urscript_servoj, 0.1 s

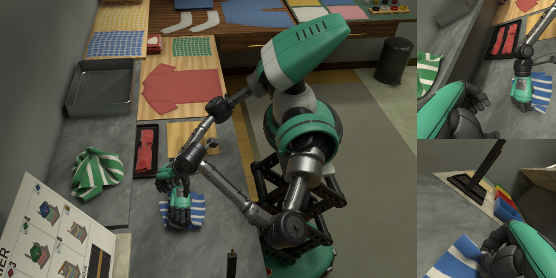R joints 61 5 -74 72 86 -42 -43, 461 219 38, 0 31 -95, 1 95 31, 0, tips 14 43 123, 21 57 125, 4 57 124, -12 53 122, -27 55 109. L joints 61 64 -23 107 90 -96 -12, 476 295 309, -8 9 -99, -69 71 12, 45, tips 15 -17 124, 21 -77 125, 4 -77 125, -13 -77 122, -28 -79 110. Torso joints 248. Base. Camera 440 1083 1210, -6 -75 -66, -100 8 0
servoj([1.0614, 0.0913, -1.2912, 1.2574, 1.4992, -0.7341, -0.7546]) # right
rq_move(255) # right
set_thumb([0.014, 0.043, 0.123]) # right
set_index([0.021, 0.057, 0.125]) # right
set_middle([0.004, 0.057, 0.124]) # right
set_ring([-0.012, 0.053, 0.122]) # right
set_little([-0.027, 0.055, 0.109]) # right
servoj([1.0606, 1.1190, -0.3941, 1.8713, 1.5770, -1.6792, -0.2048]) # left
rq_move(136) # left
set_thumb([0.015, -0.017, 0.124]) # left
set_index([0.021, -0.077, 0.125]) # left
set_middle([0.004, -0.077, 0.125]) # left
set_ring([-0.013, -0.077, 0.122]) # left
set_little([-0.028, -0.079, 0.110]) # left
set_torso([0.248])
set_base([0.000, 0.000, 0.0000])

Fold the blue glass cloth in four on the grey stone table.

servoj([1.0726, 0.0818, -1.3014, 1.2501, 1.4866, -0.7410, -0.7344]) # right
set_thumb([0.017, 0.053, 0.119]) # right
set_index([0.020, 0.049, 0.122]) # right
set_middle([0.004, 0.054, 0.123]) # right
rq_move(135) # left
set_thumb([0.015, -0.016, 0.124]) # left
set_middle([0.004, -0.076, 0.125]) # left
set_little([-0.028, -0.080, 0.110]) # left
